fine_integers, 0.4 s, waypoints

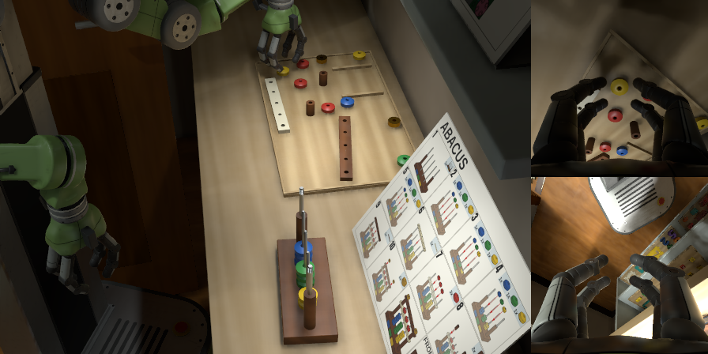R 168 -184 65, 0 0 -100, 46 89 0, 30, tips 18 -23 146, 18 23 147, -18 23 147, -18 -23 147. L 300 573 49, 0 0 -100, 51 86 0, 36, tips 18 26 146, 18 -26 147, -18 -25 147, -18 26 146. Base. Camera 721 -855 982, -24 71 -66, 96 29 -4
16776,-18427,6472,7370,30525,-20,2960,1843,-2286,14635,1842,2275,14668,-1842,2275,14667,-1842,-2276,14669,30024,57339,4921,-8248,-30304,18,3583,1842,2585,14636,1842,-2598,14655,-1842,-2543,14678,-1842,2605,14640,0,0,0

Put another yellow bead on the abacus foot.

16777,-18463,6464,7373,30536,5,3007,1843,-2344,14669,1842,2339,14692,-1842,2339,14692,-1842,-2338,14694,30103,57144,4879,-8249,-30303,15,3594,1839,2572,14634,1842,-2656,14618,-1842,-2612,14630,-1842,2597,14645,-2,1,0
